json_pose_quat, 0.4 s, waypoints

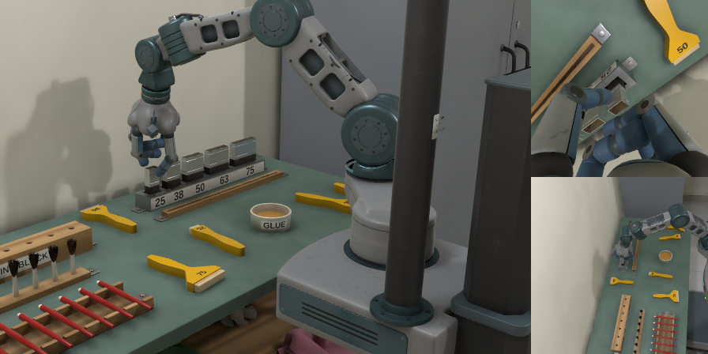R 682 -15 100, 23 -9 -97, 97 4 23, 29, tips 0 -26 158, -15 0 128, 0 22 158, 23 0 97. Base. Camera -534 1012 615, 62 -72 -33, -75 -66 2
{"arm": {"position": [0.682, -0.015, 0.100], "rotation": [0.115, 0.692, 0.711, 0.049], "gripper": 0.029, "thumb": [0.000, -0.026, 0.158], "index": [-0.015, 0.000, 0.128], "middle": [0.000, 0.022, 0.158], "ring": [0.023, 0.000, 0.097]}, "base": [0.000, 0.000, 0.000]}

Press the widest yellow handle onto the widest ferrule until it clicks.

{"arm": {"position": [0.624, 0.022, 0.133], "rotation": [0.070, 0.573, 0.817, 0.001], "thumb": [0.000, -0.027, 0.158], "index": [-0.018, 0.000, 0.125], "ring": [0.024, 0.000, 0.098]}}
